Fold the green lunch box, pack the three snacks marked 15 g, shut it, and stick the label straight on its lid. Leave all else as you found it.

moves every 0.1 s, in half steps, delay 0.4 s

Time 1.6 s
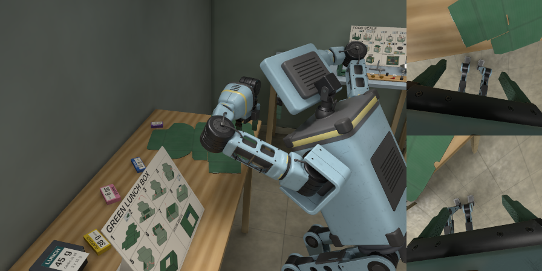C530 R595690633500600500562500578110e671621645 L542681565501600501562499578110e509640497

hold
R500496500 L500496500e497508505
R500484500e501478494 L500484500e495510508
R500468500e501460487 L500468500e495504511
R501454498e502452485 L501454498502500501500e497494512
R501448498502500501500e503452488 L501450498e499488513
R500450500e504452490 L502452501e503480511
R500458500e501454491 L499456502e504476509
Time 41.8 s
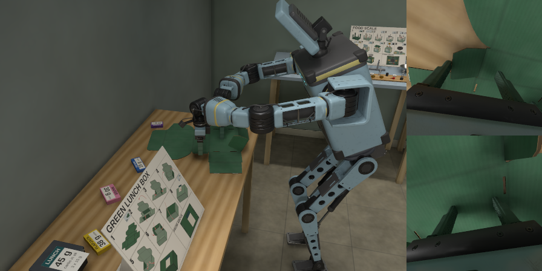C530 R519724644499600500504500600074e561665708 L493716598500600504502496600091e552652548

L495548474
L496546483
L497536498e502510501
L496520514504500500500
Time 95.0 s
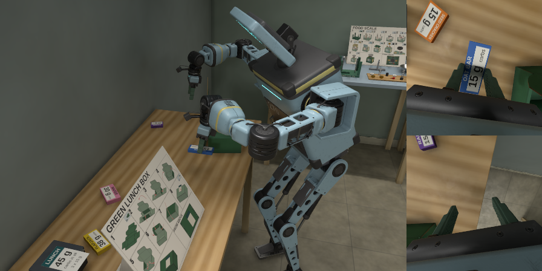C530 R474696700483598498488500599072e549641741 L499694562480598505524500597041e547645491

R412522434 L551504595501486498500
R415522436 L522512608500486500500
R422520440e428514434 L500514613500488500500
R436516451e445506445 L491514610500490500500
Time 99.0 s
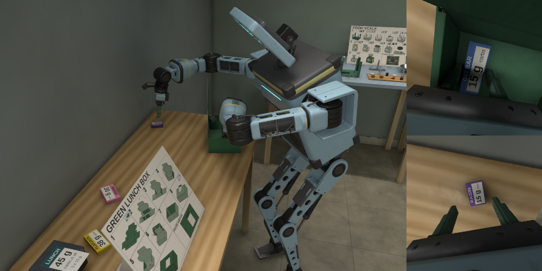C530 R435706671483598498488500599067e509650714 L519722613479598501502500600050e531658536

R493542500 L500400469498504477500e498452477
L501424434496512483500
L496456404496516491500
L496484385497520498500
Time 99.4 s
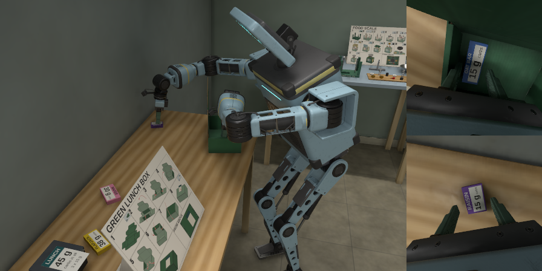C530 R433720672483599499490500600059e507656711 L520707613489599500502500600050e530651535

R500504500500500500497 L494500376496520500500
R500504500500500500497 L492502377496522500500
L479504381496522500500e544494403
L465508386494522501500
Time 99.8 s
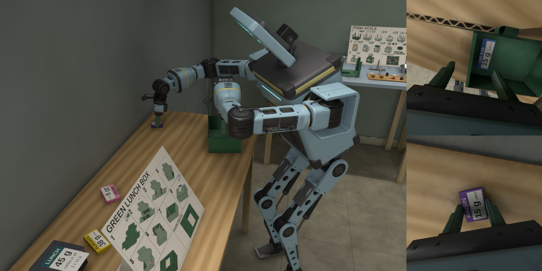C530 R432723672483599498490500599045e507657710 L519693597499600499511501599078e533646519

L445514395494522501500
L426518407496524500500
L410522421494522501500
L401524432494522501500
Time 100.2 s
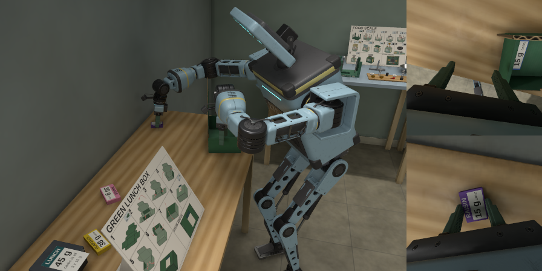C530 R432723672483598498490500599045e507657710 L516693571498600496527504596078e542645498

L398524437496522502500e495500508
L396524440496522502500e489498517
L397524443496520502500e484500525
L402524446496518502500
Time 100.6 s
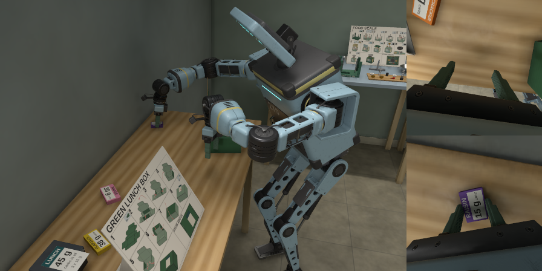C530 R432723672483598498490500599045e507657710 L497698550496600493545508589078e546647492

L415518455495516504500
L433514463496514502500
L459508479498508503500
hold
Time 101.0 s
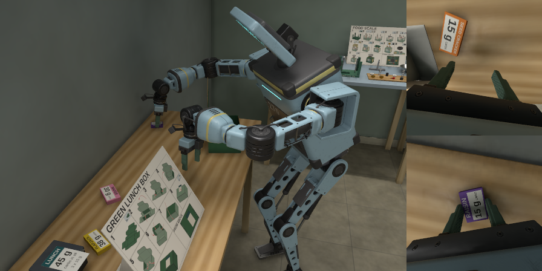C530 R432723672483598498490500599045e507657710 L479703539495600492556510582078e542648498

hold
hold
L499502502500500500500
hold
